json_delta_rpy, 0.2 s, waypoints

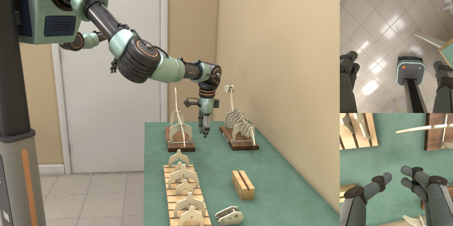R 401 -501 137, 9 9 -99, 73 67 13, 15, tips 0 -16 145, 12 16 147, -12 15 146. L 642 252 242, 0 0 -100, 0 -100 0, 126, tips 0 75 145, 12 -74 147, -12 -74 147. Base. Camera -532 -1129 568, 72 62 -30, 65 -76 1

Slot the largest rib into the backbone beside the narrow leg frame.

{"right": {"position": {"x": 0.1, "y": -0.3, "z": -0.1}, "thumb": {"thumb_x": 0.0, "thumb_y": 0.2, "thumb_z": 0.0}, "index": {"index_x": 0.0, "index_y": 0.1, "index_z": 0.0}, "middle": {"middle_x": 0.0, "middle_y": 0.6, "middle_z": 0.1}}, "left": {"position": {"x": 0.1, "y": -0.3, "z": 0.1}}, "base": {"forward": 0.5, "left": 3.9, "turn_left": -1.1}}
